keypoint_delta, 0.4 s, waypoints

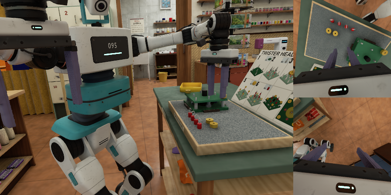R -208 114 361, 0 100 0, -57 0 -82, 128. L 260 202 703, 0 100 0, -56 0 83, 42. Base. Camera 333, -2 28 96, 100 6 0

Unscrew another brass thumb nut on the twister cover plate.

R499501500 L536502549554501510447501494 B500500500
